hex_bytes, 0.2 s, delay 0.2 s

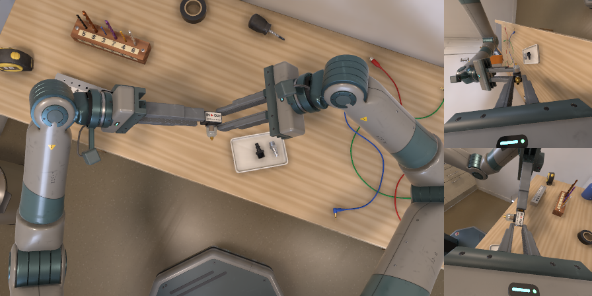R 13 853 185, -75 65 -10, -7 7 100, 21. L -46 829 183, 89 46 3, -46 88 -11, 24. Camera 1836, 1 99 15, 100 -1 0

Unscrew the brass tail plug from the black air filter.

800800800800800800FFF80F8087FD81F8058A2D05
